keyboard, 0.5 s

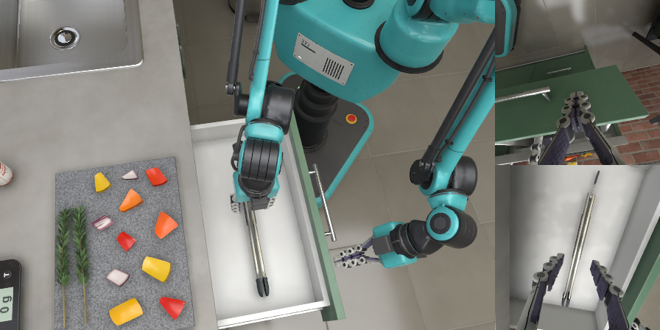R 44 866 267, 0 100 0, 98 0 18, 55. L 249 899 149, -57 82 -10, 18 0 -98, 0. Camera 1741, 4 92 39, 100 -4 0

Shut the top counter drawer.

R> a24 r102 w21 z40 L> a69 f1 s13 k1 j5
